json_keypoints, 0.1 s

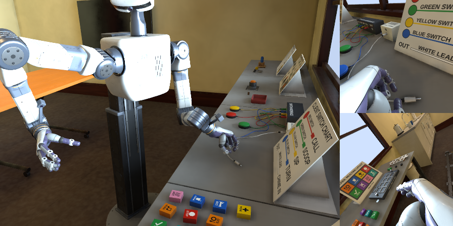R 208 -467 195, 81 50 -31, 52 -86 -5, 96, tips 15 -12 123, 21 106 124, 4 106 125, -13 107 122, -28 104 102. L 478 129 42, 49 -4 -87, -9 -100 0, 5, tips 17 -33 107, 18 -62 108, 7 -43 74, -10 -40 66, -21 -39 59. Base. Camera 1022 -786 620, -66 66 -35, 71 70 -3
{"right": {"points": [110.9, -527.6, 232.8, 177.7, -417.7, 197.8, 237.5, -517.0, 192.4], "thumb": [14.9, -12.0, 123.1], "index": [21.1, 105.6, 124.2], "middle": [3.9, 106.3, 125.3], "ring": [-12.5, 106.7, 121.6], "little": [-28.1, 104.4, 102.2]}, "left": {"points": [419.4, 134.0, 146.5, 476.8, 116.6, 41.8, 479.1, 141.4, 41.9], "thumb": [17.5, -32.6, 106.6], "index": [18.3, -61.5, 108.4], "middle": [6.6, -43.4, 73.6], "ring": [-10.1, -40.4, 65.9], "little": [-21.4, -39.0, 59.3]}, "base": [0.0, 0.0, 0.000]}

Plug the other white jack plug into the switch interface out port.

{"right": {"points": [110.9, -527.4, 232.9, 177.7, -417.5, 197.9, 237.5, -516.8, 192.5]}, "left": {"points": [422.5, 136.7, 144.0, 479.4, 117.1, 39.5, 482.5, 142.2, 39.5], "thumb": [17.5, -31.1, 106.6], "index": [17.8, -62.9, 108.4], "middle": [6.6, -43.5, 73.8], "ring": [-10.1, -40.4, 65.7], "little": [-20.7, -39.1, 58.8]}}
